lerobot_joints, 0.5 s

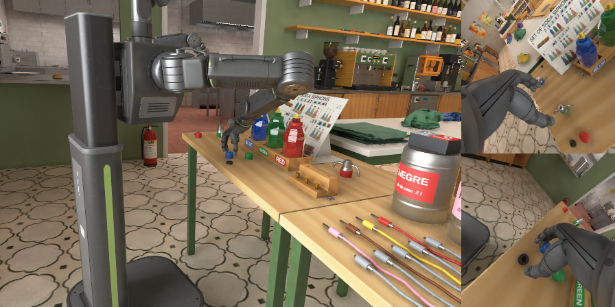R joints 98 50 -124 127 84 -28 -12, 365 -80 803, 0 0 -100, 8 100 0, 50, tips 12 8 105, 20 71 106, 5 71 105, -8 34 55, -18 33 50. L joints 122 66 -107 100 97 -65 13, 543 301 1052, 0 0 -100, -93 36 0, 63, tips 13 -2 105, 20 -77 105, 5 -77 105, -8 -34 55, -18 -33 50. Torso joints 637. Base. Camera -359 -973 1123, 61 75 -28, 78 -62 5
{"right_j1.pos": 97.8, "right_j2.pos": 49.6, "right_j3.pos": -123.8, "right_j4.pos": 126.8, "right_j5.pos": 84.5, "right_j6.pos": -28.2, "right_j7.pos": -12.1, "right_grip.pos": 63, "right_thumb_x.pos": 12.2, "right_thumb_y.pos": 7.7, "right_thumb_z.pos": 104.7, "right_index_x.pos": 19.9, "right_index_y.pos": 70.7, "right_index_z.pos": 105.6, "right_middle_x.pos": 5.1, "right_middle_y.pos": 70.8, "right_middle_z.pos": 105.4, "right_ring_x.pos": -7.8, "right_ring_y.pos": 33.8, "right_ring_z.pos": 55.4, "right_little_x.pos": -17.5, "right_little_y.pos": 32.7, "right_little_z.pos": 49.6, "left_j1.pos": 122.1, "left_j2.pos": 66.1, "left_j3.pos": -106.6, "left_j4.pos": 99.9, "left_j5.pos": 96.7, "left_j6.pos": -64.5, "left_j7.pos": 13.2, "left_grip.pos": 78, "left_thumb_x.pos": 13.2, "left_thumb_y.pos": -1.7, "left_thumb_z.pos": 104.7, "left_index_x.pos": 20.1, "left_index_y.pos": -77.2, "left_index_z.pos": 105.4, "left_middle_x.pos": 5.4, "left_middle_y.pos": -77.2, "left_middle_z.pos": 105.5, "left_ring_x.pos": -8.0, "left_ring_y.pos": -34.0, "left_ring_z.pos": 55.0, "left_little_x.pos": -17.6, "left_little_y.pos": -32.8, "left_little_z.pos": 49.8, "t1.pos": 637.0, "forward.pos": 0.0, "left.pos": 0.0, "turn_left.pos": 0.0}

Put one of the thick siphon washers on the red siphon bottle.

{"right_j1.pos": 92.5, "right_j2.pos": 47.9, "right_j3.pos": -124.9, "right_j4.pos": 123.5, "right_j5.pos": 79.2, "right_j6.pos": -25.3, "right_j7.pos": -11.3, "right_grip.pos": 42, "right_thumb_x.pos": 12.3, "right_thumb_y.pos": 16.1, "right_thumb_z.pos": 104.7, "right_index_x.pos": 19.9, "right_index_y.pos": 61.9, "right_index_z.pos": 105.6, "right_middle_x.pos": 5.1, "right_middle_y.pos": 61.1, "right_middle_z.pos": 105.4, "right_ring_x.pos": -7.9, "right_ring_y.pos": 33.8, "right_ring_z.pos": 55.5, "right_little_x.pos": -17.3, "right_little_y.pos": 32.7, "right_little_z.pos": 49.4, "left_j1.pos": 122.1, "left_j2.pos": 66.1, "left_j3.pos": -106.6, "left_j4.pos": 99.9, "left_j5.pos": 96.7, "left_j6.pos": -64.5, "left_j7.pos": 13.2, "left_grip.pos": 78, "left_thumb_x.pos": 13.1, "left_thumb_y.pos": -1.9, "left_thumb_z.pos": 104.7, "left_index_x.pos": 20.1, "left_index_y.pos": -77.3, "left_index_z.pos": 105.3, "left_middle_x.pos": 5.4, "left_middle_y.pos": -77.4, "left_middle_z.pos": 105.5, "left_ring_x.pos": -8.0, "left_ring_y.pos": -34.0, "left_ring_z.pos": 55.1, "left_little_x.pos": -17.4, "left_little_y.pos": -32.9, "left_little_z.pos": 49.9, "t1.pos": 637.0, "forward.pos": 0.1, "left.pos": 0.0, "turn_left.pos": 0.0}
